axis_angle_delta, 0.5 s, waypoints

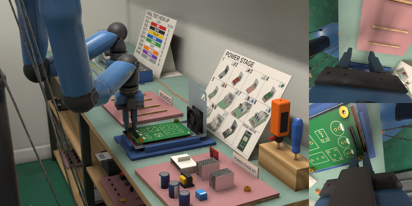R 344 68 60, 0 0 -100, -99 11 0, 17. L 369 252 136, 0 0 -100, 100 0 0, 50. Base. Camera -139 -1462 704, 33 88 -33, 93 -36 -3

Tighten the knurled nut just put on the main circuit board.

right position: 0.0 0.0 0.1; rotation: 0.00 0.00 -1.00 2.7; gripper: 3.2
left position: 0.0 0.0 0.0
base: 0.0 0.0 0.0
